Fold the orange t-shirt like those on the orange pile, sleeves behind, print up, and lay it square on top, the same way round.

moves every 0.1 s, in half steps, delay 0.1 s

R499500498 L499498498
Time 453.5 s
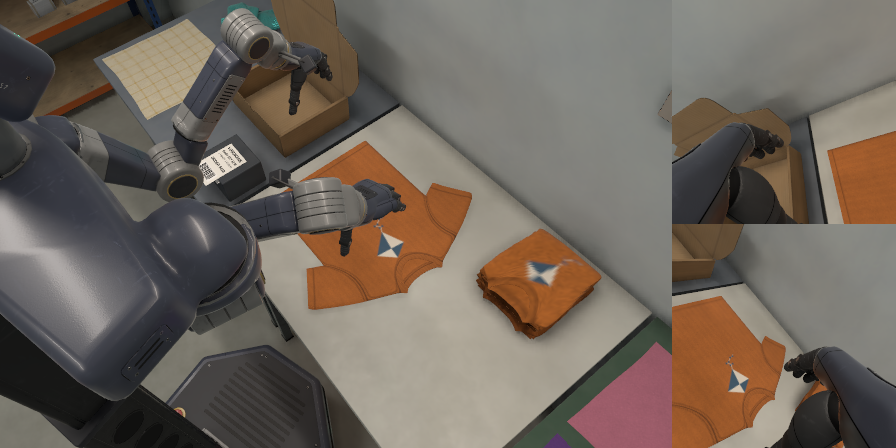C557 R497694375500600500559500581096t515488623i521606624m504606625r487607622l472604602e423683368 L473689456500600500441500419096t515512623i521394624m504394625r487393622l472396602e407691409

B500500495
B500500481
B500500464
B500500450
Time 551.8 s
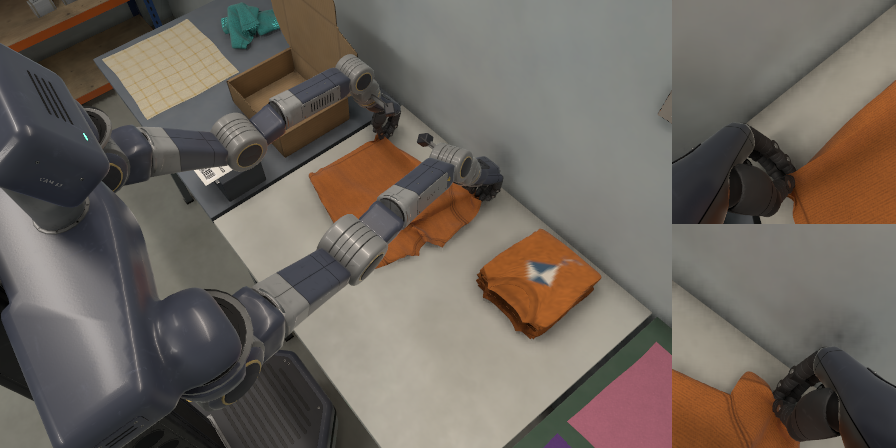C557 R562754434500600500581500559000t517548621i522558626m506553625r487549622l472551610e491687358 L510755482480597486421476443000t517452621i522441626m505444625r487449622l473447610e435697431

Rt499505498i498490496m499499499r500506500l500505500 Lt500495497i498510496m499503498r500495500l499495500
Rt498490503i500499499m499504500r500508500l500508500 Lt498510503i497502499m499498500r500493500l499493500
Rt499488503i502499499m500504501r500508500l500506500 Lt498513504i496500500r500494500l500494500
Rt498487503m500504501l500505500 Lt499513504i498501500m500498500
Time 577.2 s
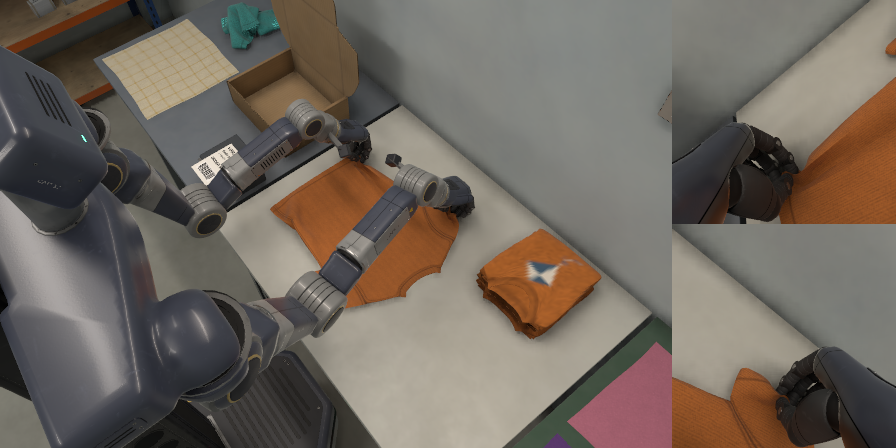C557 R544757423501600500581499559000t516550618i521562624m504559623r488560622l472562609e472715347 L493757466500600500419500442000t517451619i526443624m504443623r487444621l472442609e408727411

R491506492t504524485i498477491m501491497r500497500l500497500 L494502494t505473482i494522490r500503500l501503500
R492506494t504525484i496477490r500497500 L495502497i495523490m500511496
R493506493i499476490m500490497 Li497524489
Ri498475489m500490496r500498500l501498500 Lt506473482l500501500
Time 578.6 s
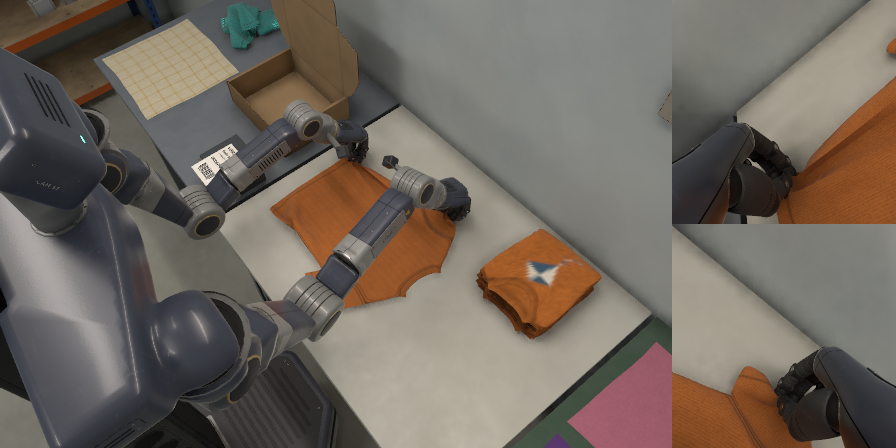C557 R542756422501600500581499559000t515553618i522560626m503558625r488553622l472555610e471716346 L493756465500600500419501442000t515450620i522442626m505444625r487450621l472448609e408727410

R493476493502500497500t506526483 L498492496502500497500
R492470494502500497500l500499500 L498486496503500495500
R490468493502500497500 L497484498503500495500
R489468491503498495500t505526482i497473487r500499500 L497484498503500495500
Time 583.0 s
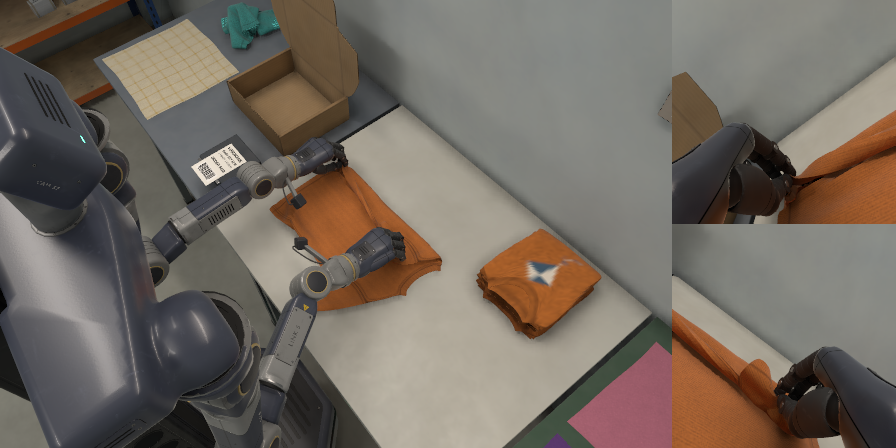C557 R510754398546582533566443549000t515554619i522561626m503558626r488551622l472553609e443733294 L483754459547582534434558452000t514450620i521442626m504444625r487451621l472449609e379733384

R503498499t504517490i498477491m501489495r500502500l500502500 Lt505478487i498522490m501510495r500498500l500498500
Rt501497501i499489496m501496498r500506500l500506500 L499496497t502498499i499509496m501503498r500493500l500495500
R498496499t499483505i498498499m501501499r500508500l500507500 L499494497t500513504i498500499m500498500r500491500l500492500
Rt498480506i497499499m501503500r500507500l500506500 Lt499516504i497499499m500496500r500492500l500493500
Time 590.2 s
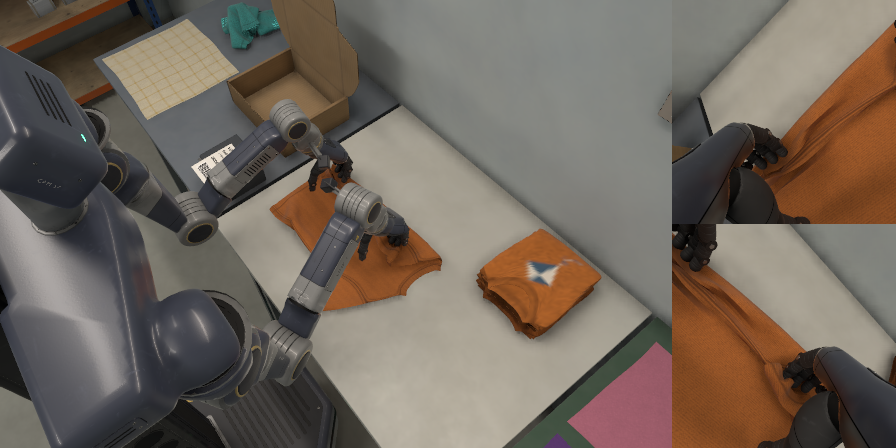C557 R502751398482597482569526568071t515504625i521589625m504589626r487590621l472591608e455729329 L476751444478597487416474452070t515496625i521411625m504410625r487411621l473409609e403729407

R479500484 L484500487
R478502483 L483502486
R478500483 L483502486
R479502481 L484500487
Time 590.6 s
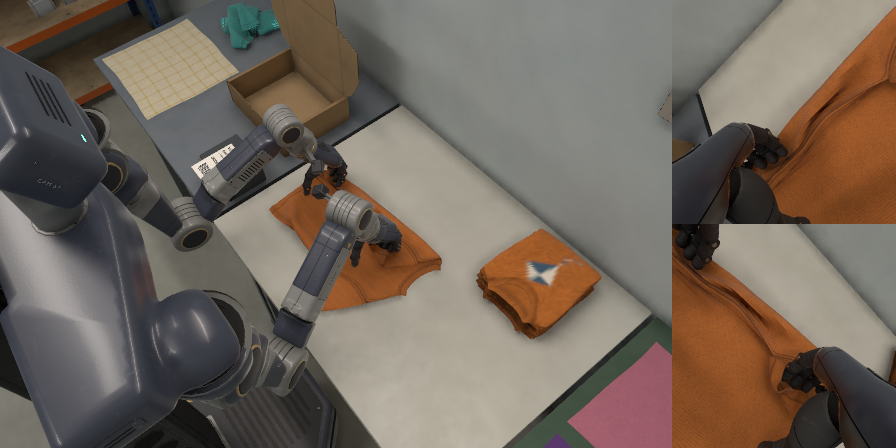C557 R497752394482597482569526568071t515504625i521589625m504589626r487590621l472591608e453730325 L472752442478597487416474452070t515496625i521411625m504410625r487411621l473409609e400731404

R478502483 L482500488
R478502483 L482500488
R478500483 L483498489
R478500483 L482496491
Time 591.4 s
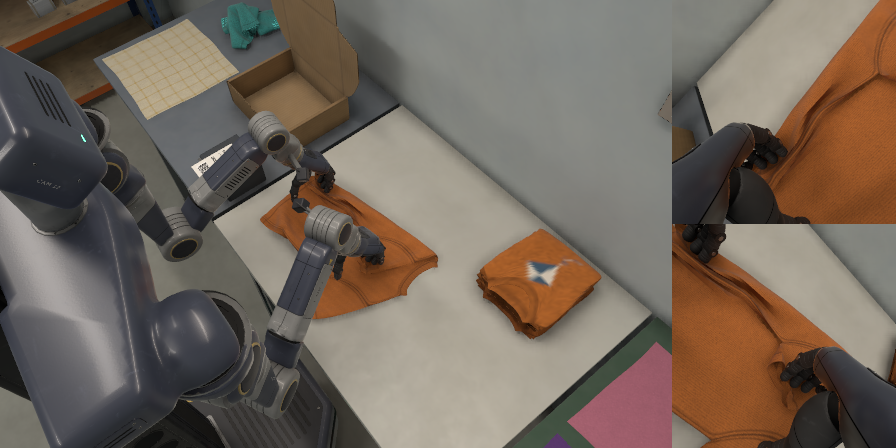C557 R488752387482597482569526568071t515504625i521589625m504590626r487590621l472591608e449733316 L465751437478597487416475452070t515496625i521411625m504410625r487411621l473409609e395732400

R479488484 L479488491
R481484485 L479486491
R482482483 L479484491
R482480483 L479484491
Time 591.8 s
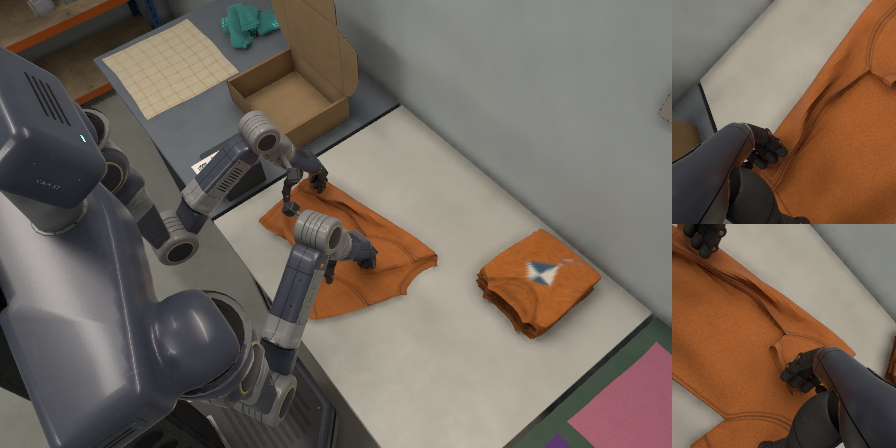C557 R484749384482597482569526568071t515504625i521589625m504589626r487590621l472591608e448733314 L460748436478597487416474452070t515496625i521411625m504410625r487411621l473409609e393733398

R484480485 L479484491
R486482486 L481484492
R491488489 L488490497
hold
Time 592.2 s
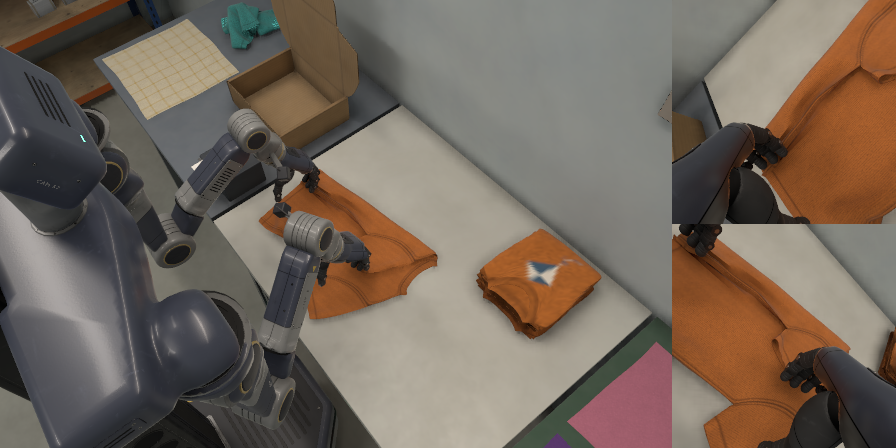C557 R480745381482597482569526568071t515504625i521589625m504589626r487590621l472591608e448733313 L456745434478597487416474452070t515496625i521411625m504410625r487411621l473409609e392733397

hold
R500500500 L501498498
hold
hold
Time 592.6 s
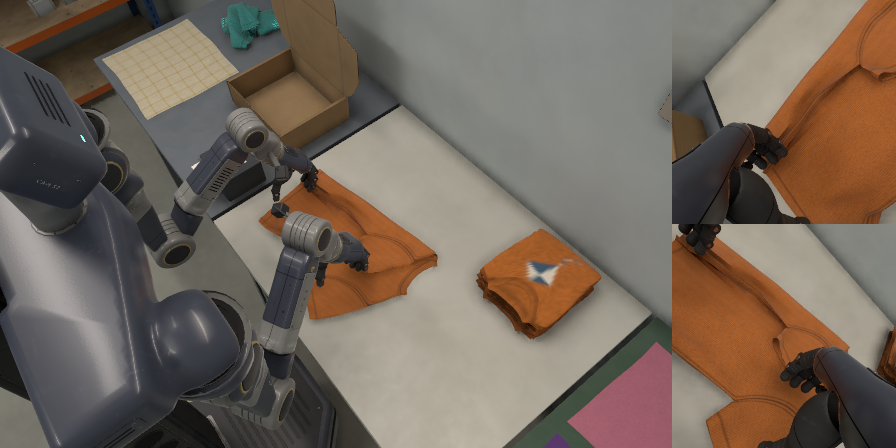C557 R480745381481597482569526568071t515504625i521589625m504589626r487590621l472591608e448733313 L456745434478597487416474452070t515496625i521411625m504410625r487411621l473409609e392733397

R496498492501500498500t500502500i500497500m500497500r500496500l500497501 L493498496501498498500t500497500i500504500m500503500r500504500l500503501
R492498487502500497500t500511500i500488500m500488500r500488500l500488501 L488498492502496497500t500489500i500512500m500512500r500512500l500512501
R489500483505500496500t500511500i500488500r500488500 L483500489503494495500t500488500i500513500m500512500r500512500
R489500481505498496500t500511500i500488500m500488500r500488500l500490499 L483500486503494495500t500489500i500512500m500512500r500512500l500508499
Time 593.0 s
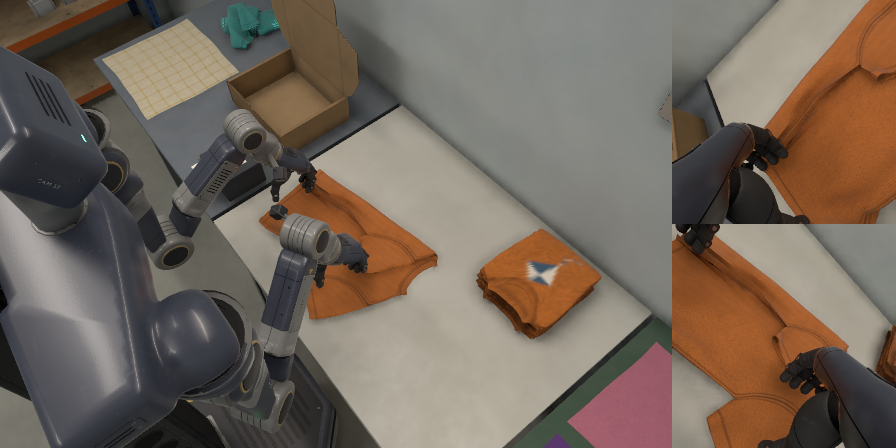C557 R479745379483597483569524568057t515510625i521582626m504582626r487582621l473583610e447733309 L455745434480597488417476450056t515489625i521418625m504418626r487418622l473418610e389733395

R488500478505498496500t500510500i500488500m500487500r500488500l500491499 L483500486503494495500t500490500i500512500m500512500r500512500l500508499
R488502478505498496500t500509500i500489500m500489500r500489500l500490500 L483502486506494494500t500491500i500511500m500512500r500511500l500510500
R485504478506498494500t500510500i500494500m500494500r500495500l500495500 L481504485506494494500t500490500i500505500m500506500r500505500l500506500
R484502477506498494500t500504499i500497499m500498499r500497500l500496500 L479502484504492493500t500496500i500504500m500504500r500503500l500504500
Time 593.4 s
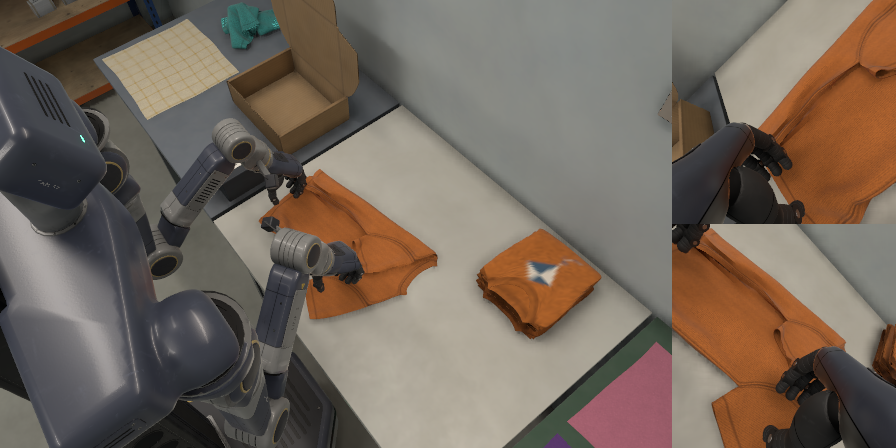C557 R477745375486598487569519570031t515522625i521568626m504568626r487568621l472571609e445733301 L451746431484598491418482445029t515477625i521433625m504432626r487433622l473429609e383733388

R485502476506498494500t501516495i500490497m500494498 L479502484504492493500t500495500l500503500
R484504477507498493500t500503499i500498499m500498499 L478504486506492492500t500495498i500504499m500503499
R485506478506498492500t501512497i500495499m500497499 L479506484506492492500t500498500i500501500m500501500
R485506478504498493500t499495502i500505502m500502501 L480506487504492493500
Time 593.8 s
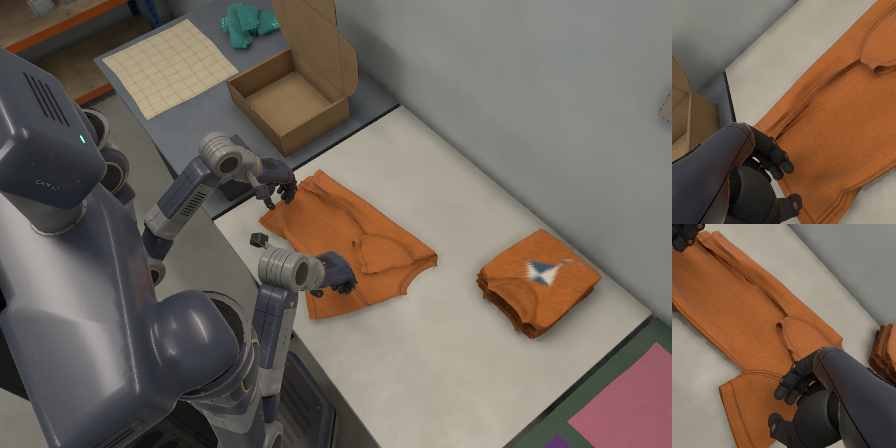C557 R474746370492599492569512571016t515532622i521562624m504564624r487566621l472568609e443732289 L447746428491599493421488440019t515470624i521436625m504435625r487434622l473432609e374732380

R484506480506498494500t500501500i500500501m500500501 L481506485504492493500
R485508483506498494500t499493502i500504501m500502501 L482508488506492494500i500499500
R487508484506498494500 L484508487506494494500
R488510485505498496500 L486510488504494493500
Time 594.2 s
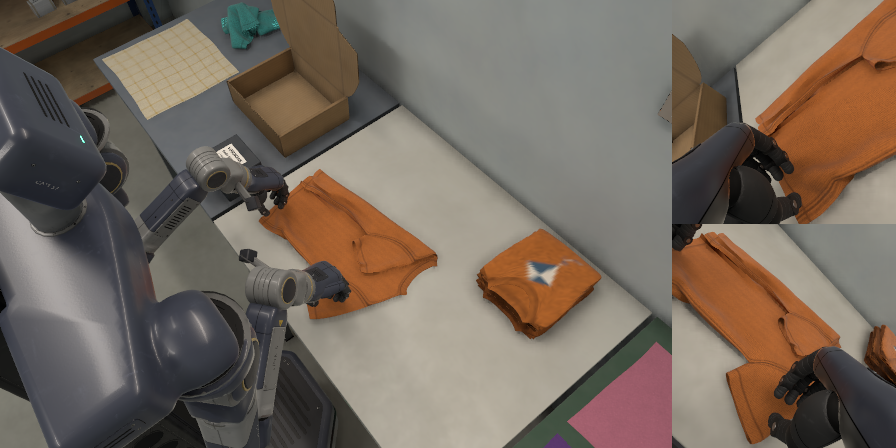C557 R471748367496600496568506573019t515531623i521564625m504565625r487566621l472568609e442729279 L443748425495600497424494435021t515472625i521435625m504435626r487434622l473433609e365729373

R487512487505498496500e505484460 L485512490503494495500
R489512488505498496500e507484464 L487512491502494497500
R492512490504498498500 L491512492502496497500
R494512494 L492510494504498498500
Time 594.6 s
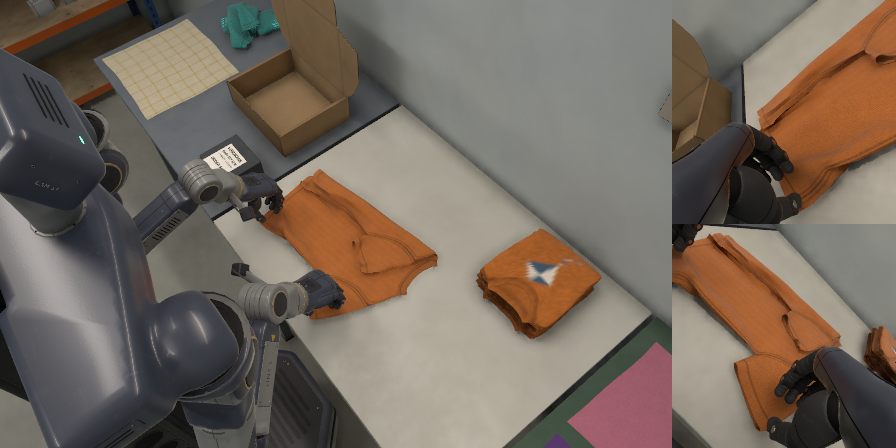C557 R469751364499600499567501574023t515528624i521566625m504566625r487566621l472568609e443725271 L441751423499600499427499431021t515472625i521435625m504435626r487434622l473433609e359725367

R495506497501500498500 L495506497
L498502499
hold
R500500500
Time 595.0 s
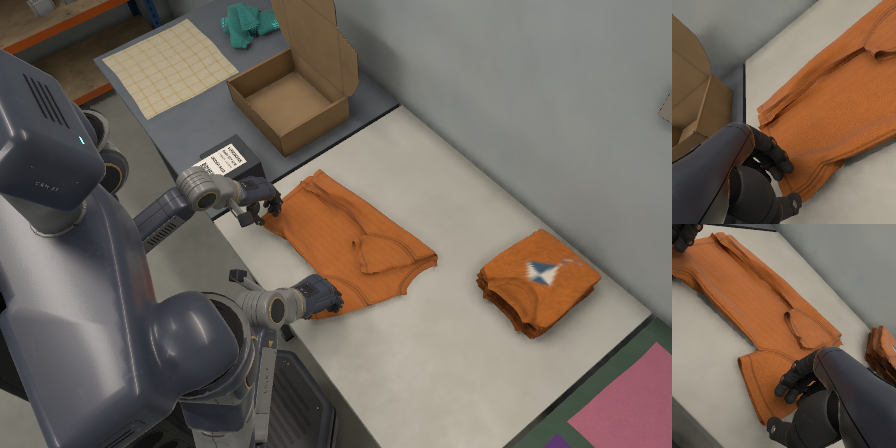C557 R468752363500600500567500574023t515528624i521566625m504566625r487566621l472568609e443725269 L440752423500600500428500431021t515472625i521435625m504435626r487434622l473433609e358724366

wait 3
R499502502 L499502502500498500500
hold
R500500500
hold
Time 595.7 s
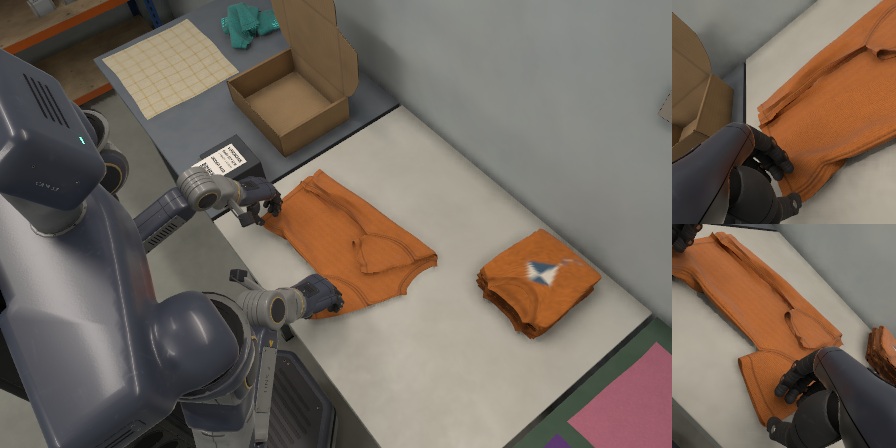C557 R469752364500600500567500574023t515528624i521566625m504566625r487566621l472568609e443725269 L440752423500600500428500430021t515472625i521435625m504435626r487434622l473433609e358724366

hold
R498502499 L498502499
R498508499 L498508499
R498512499 L498512499
R498514499 L497514498
R498514499 L498514499
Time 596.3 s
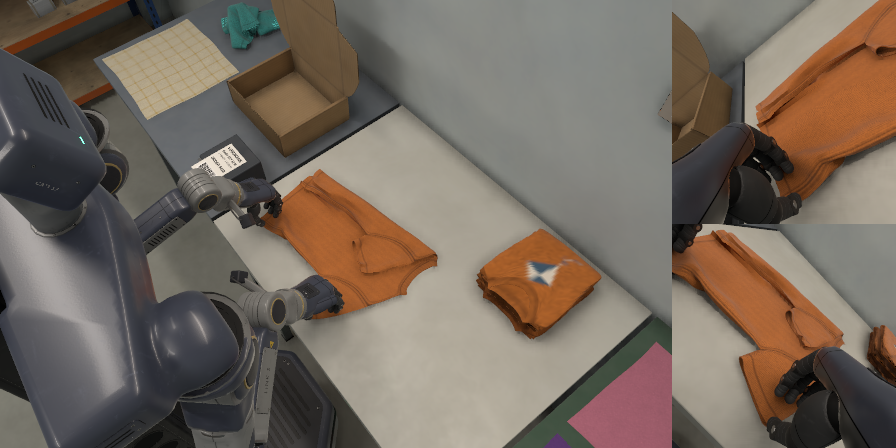C557 R469754364500600500567500574023t515528624i521566625m504566625r487566621l472568609e443724268 L440754423500600500428500430021t515472625i521435625m504435626r487434622l473433609e357724365

R499514502 L498512499
R499512502 L498510499
R500508500 L498510499
R498506499
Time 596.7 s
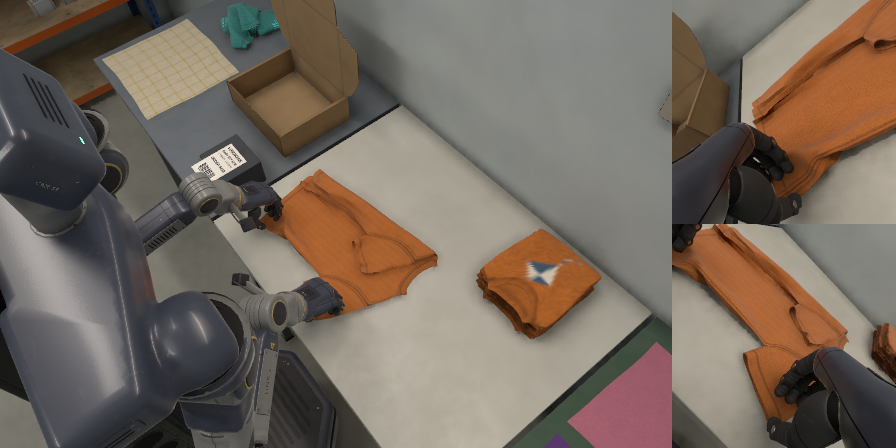C557 R468757364500600500567500574022t515528624i521565625m504565625r487566621l472568609e443724268 L440757423500600501428501430021t515472625i521435625m504436625r487434622l473433609e356723365

R498506499t500502500i500499500m500499500r500498500l500498500 Lt500498500i500502500m500501500r500502500l500502500
R500506500t501509498i500497499r500495500l500495500 Lt501492498r500506500l500506500
Rt502519495i500492498m500496499r500495500l500495500 L500506500t501485496i500506499m500504499
R502506501t504531487i499485495m500492497r500496500l500496500 L500506500t502475491i499512496m500507498r500505500
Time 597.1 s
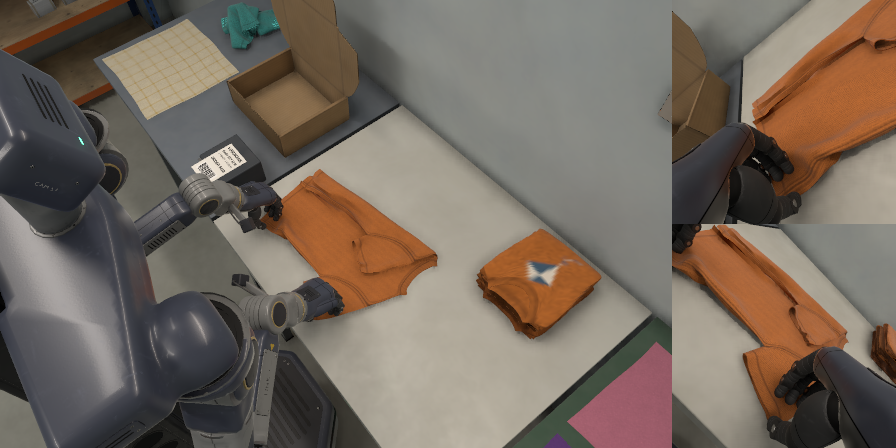C557 R469757364500600501567499574015t515533623i521563624m504564624r487563621l472565609e443724268 L440757423500600501428501430015t515467624i521437625m504437625r487438622l473437609e357723365

Rt505534481i499481492m500490496 L500506500t504470485i499517493m500509496l500502500
R502504501t504527484i499482493m500491497r500497500l500497500 L502504501t504473484i499516493m501509496r500502500l500502500
R502502501 L502504501t504473484i499518493m501508497r500502500
R503502502t505526484i499480492m501494499r500497500l500497500 L501504503t505472483i499519492l500502500
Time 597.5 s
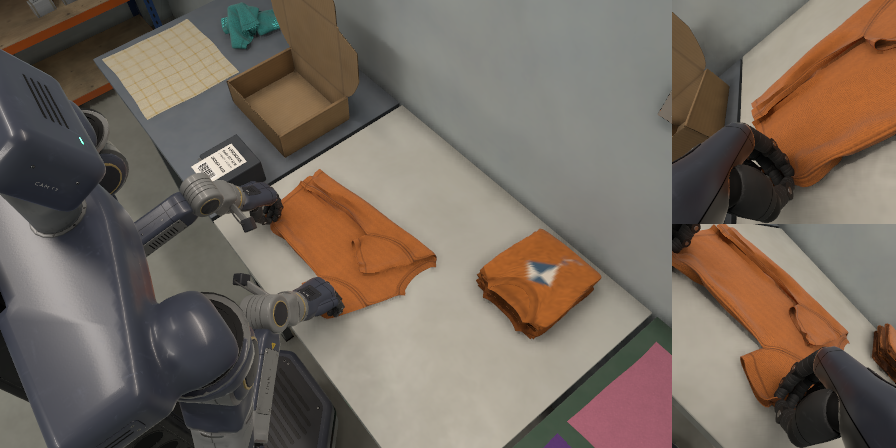C557 R469757365500600501567499574000t515547619i520559623m504555622r487559621l472561609e443724269 L441757423500600501428501430000t516454620i520441623m504444622r487442622l472440609e357724365

R503504502t505527483i500478491m501494498r500497500l500497500 L502504504t505471481i500521491m500507497r500502500l500502500
R503504502t506528483m501493498r500497500l500497500 Lt506470481i500522491m500508497r500502500l500503500
Rt508528482r500497500l500497500 L501504503i502522491m500509497r500502500
R502504501t508529481i504476490m500493497 Lt507469480i501523490r500502500
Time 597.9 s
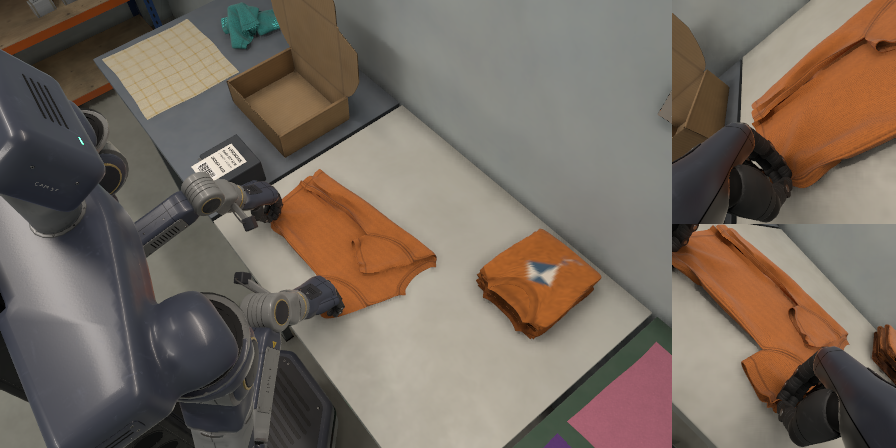C557 R469757365500600501567499574000t512548619i516559624m504553622r487556622l472558609e443725269 L441757424500600501428501430000t515452620i523443624m504445623r487444622l472443609e358724366

Rr500498500l500498500 Lt505476484i496516492m501509496r500503500l500502500
Rt508530481m500493497 L500502500t506483488i497515493m501507497l500502500
Ri501476489r500498500 Ll500502500
Rl501499500 Lt501516510i499496504m500500503r500505500l500506500
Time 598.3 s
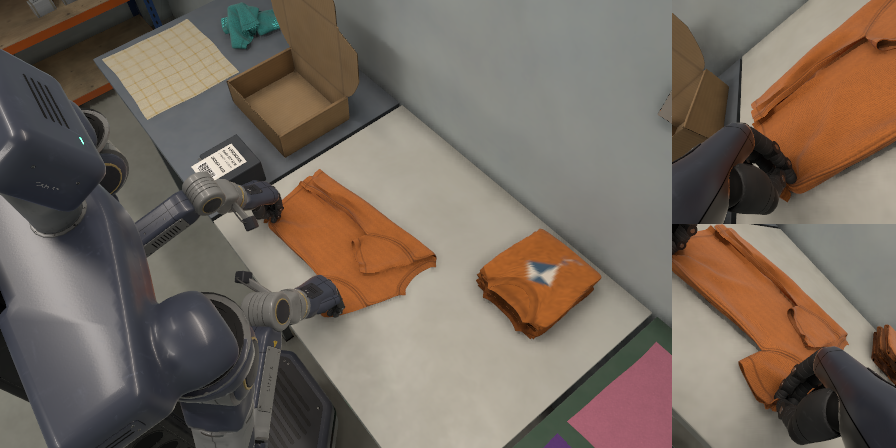C557 R470757365500600501567499574000t514549619i520558624m504551622r487554622l472555609e443725270 L441757424500600501428500430000t514441615i522450622m504448622r487447622l472445609e358724366

Rt507529481i500475489m501494497 Li499496503r500505500
Rr500499500l500499500 Lt501514508i499499502m500501502r500505500
Rm501493497l500499500 Lt501511507i499503501m501504501
Rt506529481i499474489r500499500l500499500 Lm501505500
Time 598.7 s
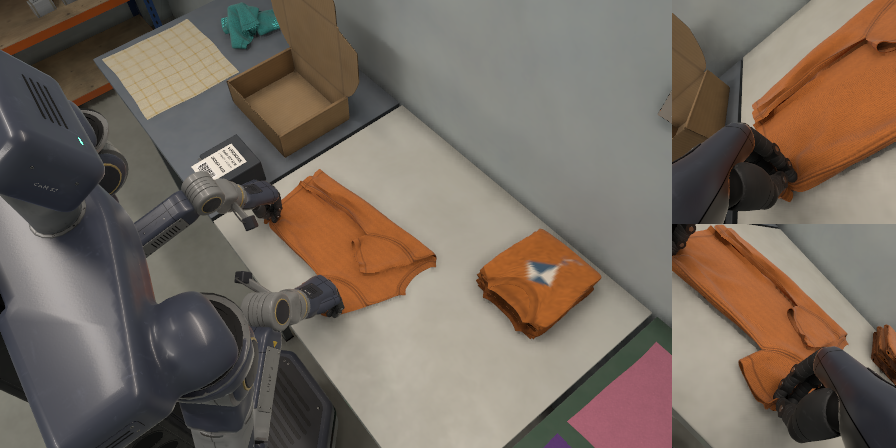C557 R470757365500600501567499574000t515550619i520558625m504551622r487552622l472554609e443725270 L441757424500600501428501430000t513443619i522447625m503449625r487452622l472450610e358724366

Rt506530480i499474488l500499500 Lt502509505i499506499
Rm501493496r500499500l500499500 Lt503496498i498514495m501508497
Rt506531480i498474488r500499500l500498500 Lt505479488i496523490m502512494
Lt508466475i495531484m502516491
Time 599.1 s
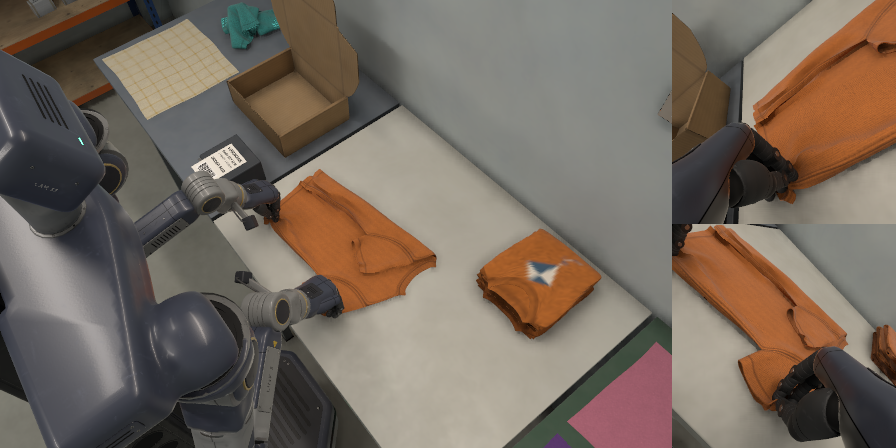C557 R470757365500600501567499574000t515550620i521557625m504550623r487551622l472553609e443725270 L441756424500600501428501430000t514444621i523447627m503451626r487453622l472451609e358724366

Lt507466476
Rm501492496r500499500
hold
hold
R498498499 L498504499
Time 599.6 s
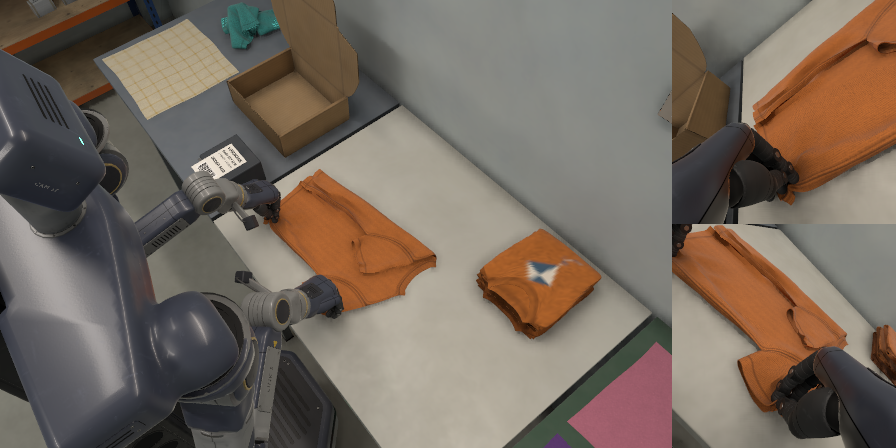C557 R470756365500600501567499574000t515552620i522556626m505551623r487550622l472552609e443725270 L441756424500600501428501430000t514442620i523449626m504452625r487453622l472451609e358724366

R500488500 L498502499
R502480504 L498500499
R502476504 L500496500
R503476502 L500494500
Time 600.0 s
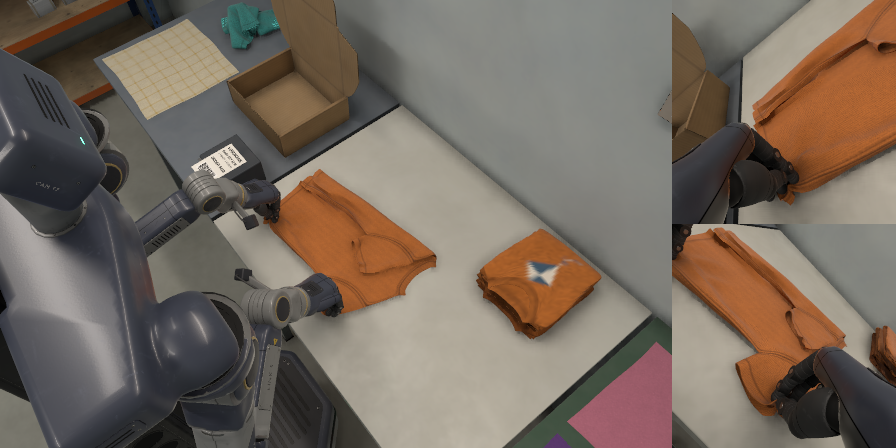C557 R470754366500600500567500574000t515552620i522556626m505551623r487550622l472552609e443726272 L441756424500600500428500430000t514442620i523449626m504452626r487453622l472451609e359725366

R503476502 L500492500
R502474504500502500500 L502492501
R504474505 L501492503
R506474506 L502492504
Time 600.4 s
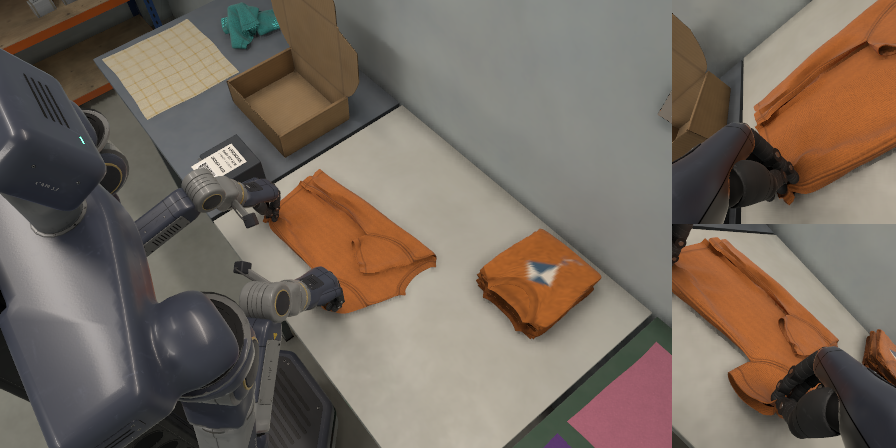C557 R471748367500600500568500574000t515552620i522556626m505551623r487550622l472552609e443728276 L442755424500600500428500430000t514441620i523449626m504452626r487453622l472451609e359725367

R508474510499500502500 L502492504
R509474511496500502500 L503492502496500502500
R512474510496502502500 L503494502495500504500
R513474513495502504500 L505494503495500504500
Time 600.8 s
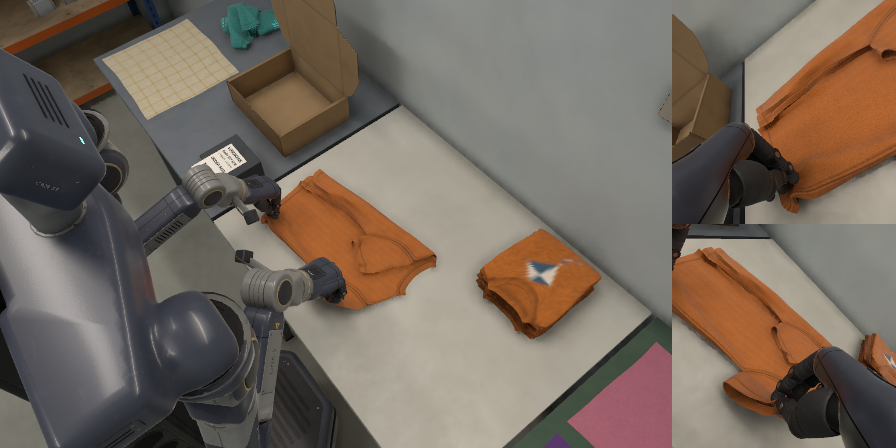C557 R473742369499600499568502574000t515552620i522556626m505551623r487550622l472552609e443731285 L442753425499600499428498430000t514441620i523449626m504452626r487453622l472451609e362727369

R514474514495500504500 L504494505497500505500t501516505i499500499m500498500r500496500l500496500
R518476517495500504500 L504494505497500505500t500516506
R520478518495502504500 L504494505495500504500t500515505l500497500
R520480520495502504500 L506494506495500504500t500508502i500504498m500501499
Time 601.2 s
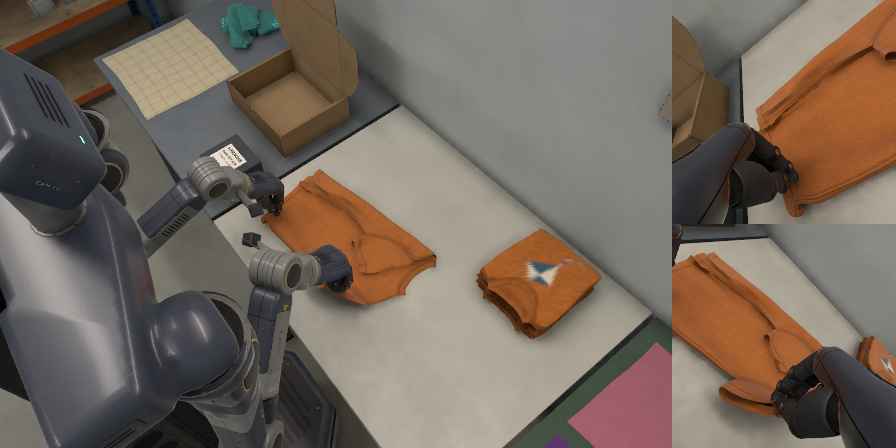C557 R477737372495600495568507573000t515552620i522556626m505551623r487550622l472552609e445733300 L443752426495600496428494431000t514443621i523448625m504450626r487450622l472447609e367729373

R522482522494500506500 L507494504494500506500t499515503i500501500m499499500
R523482523493500507500 L507496504493500507500t498515503i500501500
R522484522493502507500 L506496506493500507500t498513503i500501501m500499501
R513492513 Lt498510503
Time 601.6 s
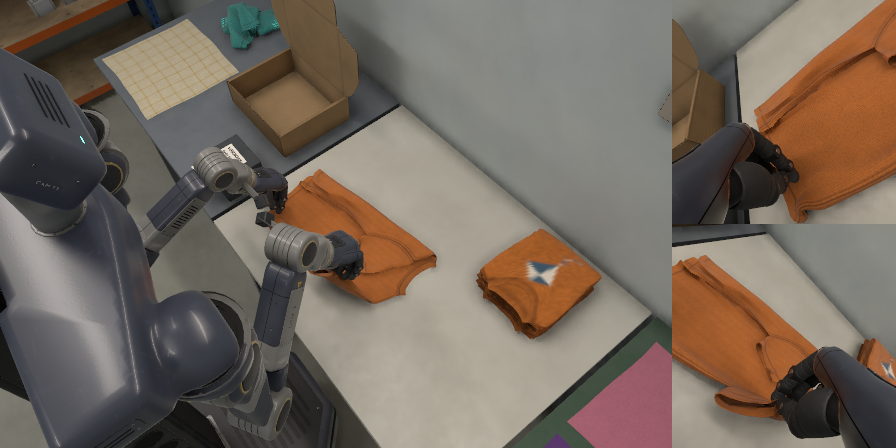C557 R482733377491599490568514572000t515552620i522556626m505551623r487550622l472552609e449733315 L445751428491599491429487431000t514445620i523449625m503451625r487449622l472447609e373732379

L498498499499500502500t498510503
R498498496 Li501500500
Lm499498500
Lt497509502
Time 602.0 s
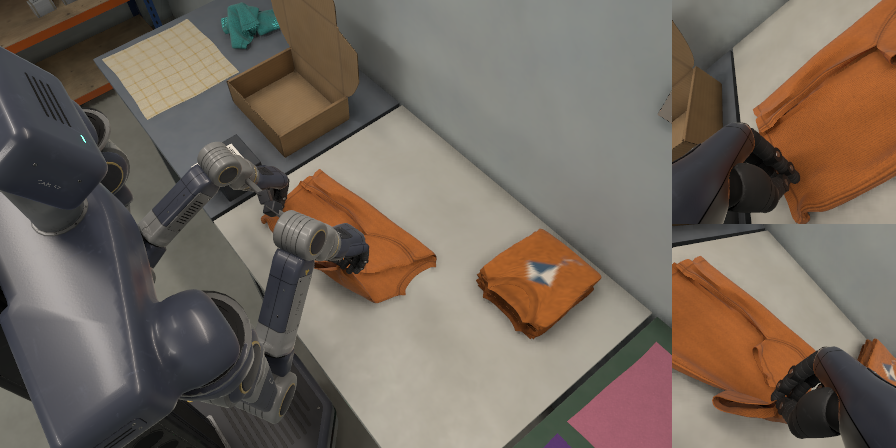C557 R483732378489599489568515571000t515552620i522557626m505551623r487550622l472552609e449733316 L445751428489599490429485431000t514447619i524450626m503452626r487449622l472447609e373732379

Lm499498501
Li501499500
L498500496501500498500t497512503i502496501m499496502r500497500l500497500
L498502492505500496500t496520504i502487503m499489502r500491500l500494500
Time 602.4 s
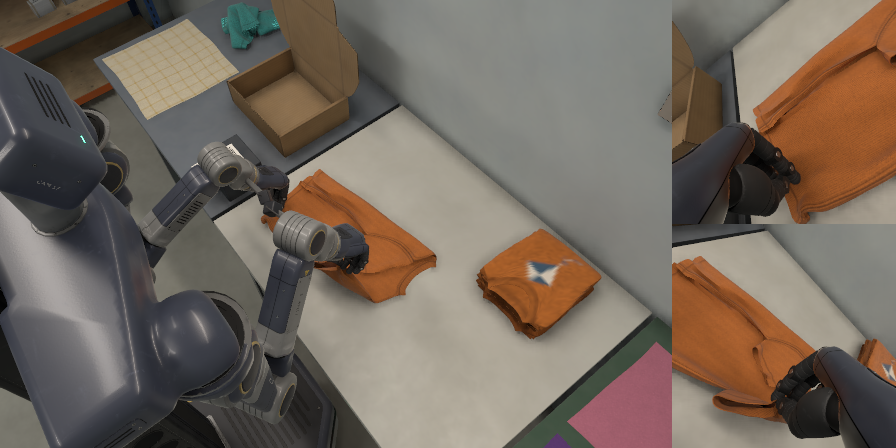C557 R483732378490599489568515571000t515552620i522556626m505551623r487550622l472552609e449733316 L445751428489599490429485431000t514448618i525451625m503452625r487449622l472447609e373732379

L498504489506500494500t496527504i502482504m500482502r501489500l500487500
L496504488507500493500t496522502i500485501m500484500r500487501l500490500
L497504486508500491500t500511501i499490500r500491500l500492500
L497504486508500491500t502504501i499495499m501496499l500495500
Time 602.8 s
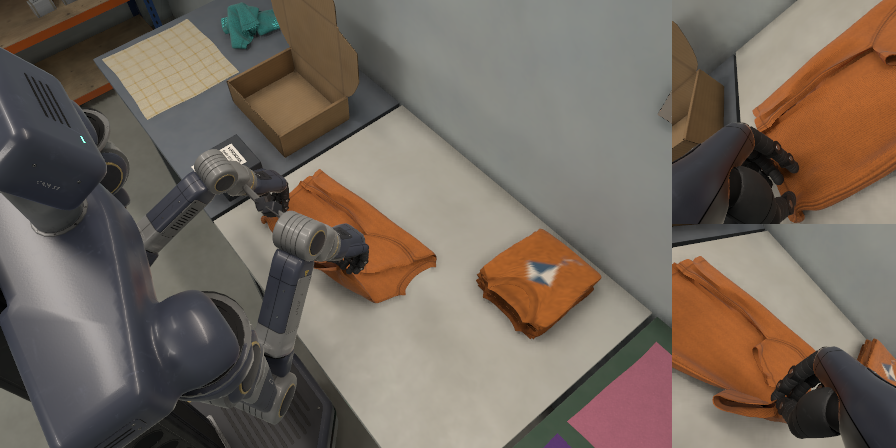C557 R483732378490599489568515571000t515552620i522556626m505551623r487550622l472552609e449733316 L445752426494600494428492431023t510473622i526434628m502435626r487436622l472435609e367730374

L495504485508500491500t502501501i498499499
L495504485508500491500t502499501i498502499
L496504488507500493500t502499501i497502499
L497504491506502494500
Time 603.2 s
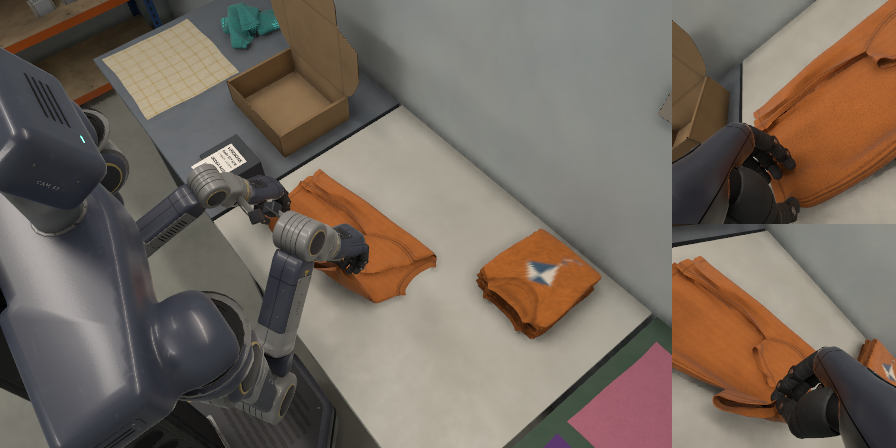C557 R483732378490599489568515571000t515552620i522557626m505551623r487550622l472552609e449733316 L444753423500600500428501430027t512475623i524432627m503433626r487433622l472431609e360726369

L499502494
L499500497501500498500t501499500
Li499500499
hold
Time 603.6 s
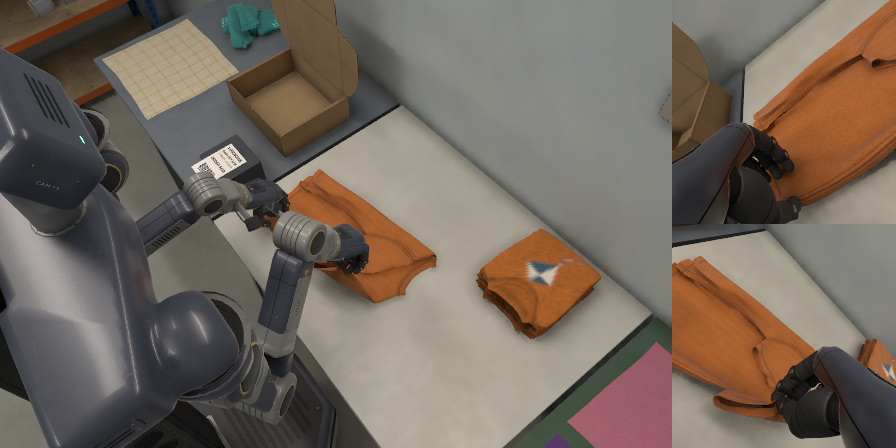C557 R483732378490599489568515571000t515552620i522557626m505551623r487550622l472552609e449733316 L445753422503600502428504431026t514474624i522433626m503433626r487433622l472431609e358725368

L498502499t501499500m501500499
L498504499
L498508499
L498510499
